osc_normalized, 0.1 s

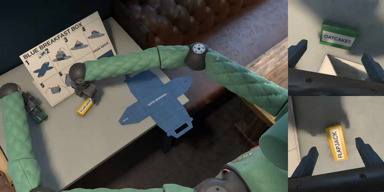R 788 403 71, 0 0 -100, -88 -47 0, 76. L 852 643 72, 7 -20 -98, 95 32 0, 110. Camera 31 549 1387, 42 -26 -87, -50 -86 1

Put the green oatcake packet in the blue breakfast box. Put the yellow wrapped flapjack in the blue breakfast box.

[-0.004, 0.010, -0.067, 0.000, 0.000, 0.000, -0.38, 0.002, 0.000, -0.069, 0.012, -0.005, -0.014, -1.00]
